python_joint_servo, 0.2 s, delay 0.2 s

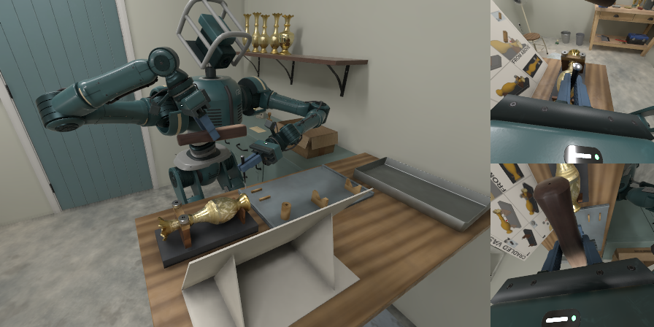R joints 133 76 -97 124 -59 83 -25, 354 -231 1153, 27 40 -88, -95 23 -19, 38. L joints 82 26 -90 105 123 -24 -55, 388 -142 1032, -10 -94 -32, -97 16 -18, 8. Torso joints 376. Base. Camera 861 -568 1379, -65 60 -46, 67 74 2
right.servo_j([2.328, 1.320, -1.699, 2.168, -1.037, 1.454, -0.441])
right.gripper.move(0.038)
left.servo_j([1.426, 0.448, -1.567, 1.837, 2.145, -0.413, -0.954])
left.gripper.move(0.008)
torso.move(0.376)
base.move(0.000, 0.000, 0.000)

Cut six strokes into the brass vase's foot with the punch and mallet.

right.servo_j([2.329, 1.321, -1.698, 2.168, -1.036, 1.453, -0.441])
right.gripper.move(0.001)
left.servo_j([1.425, 0.439, -1.564, 1.839, 2.142, -0.414, -0.953])
left.gripper.move(0.000)
